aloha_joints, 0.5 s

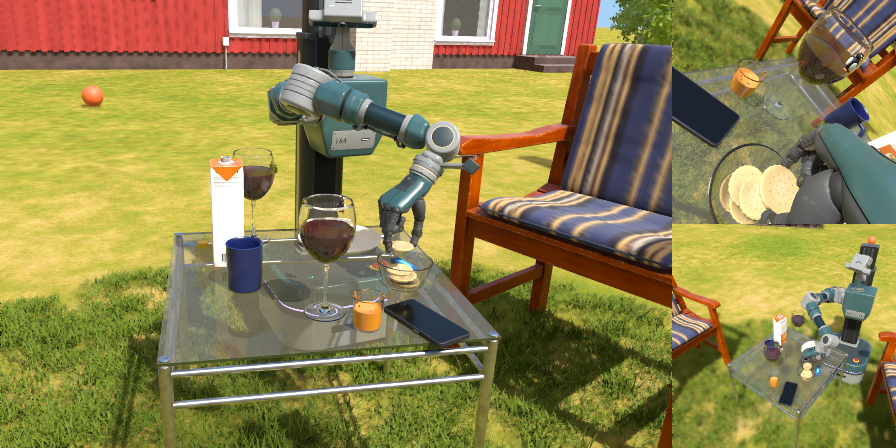R joints 105 14 -118 66 -96 97 -53, 655 -122 541, 0 0 -100, 19 -98 0, 31, tips 15 15 125, 15 79 126, 6 44 72, -10 40 64, -21 39 58. Torso joints 236. Camera 1650 -708 973, -86 38 -33, 39 92 3
[1.835, 0.240, -2.063, 1.150, -1.680, 1.685, -0.931, 0.33, 0.015, 0.015, 0.125, 0.015, 0.079, 0.126, 0.006, 0.044, 0.072, -0.010, 0.040, 0.064, -0.021, 0.039, 0.058, 0.236]

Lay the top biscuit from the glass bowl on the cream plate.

[1.902, 0.353, -2.052, 1.428, -1.673, 1.713, -0.783, 0.29, 0.015, 0.017, 0.124, 0.015, 0.076, 0.126, 0.006, 0.044, 0.072, -0.010, 0.041, 0.064, -0.021, 0.039, 0.058, 0.236]
